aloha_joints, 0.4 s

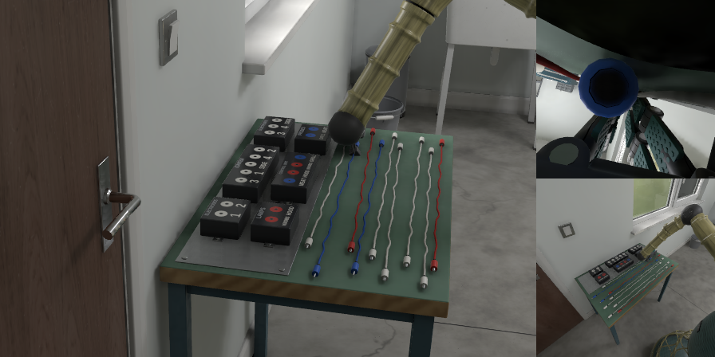R joints 121 24 11 96 -100 -90 -27, 733 -560 29, -11 -95 -30, 99 -11 0, 12. Torso joints 512. Camera 845 1581 802, 5 -91 -40, -100 -6 2
[2.109, 0.427, 0.189, 1.681, -1.739, -1.570, -0.469, 0.10, 0.512]

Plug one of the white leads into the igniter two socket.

[2.170, 0.446, 0.200, 1.698, -1.722, -1.573, -0.485, 0.00, 0.511]
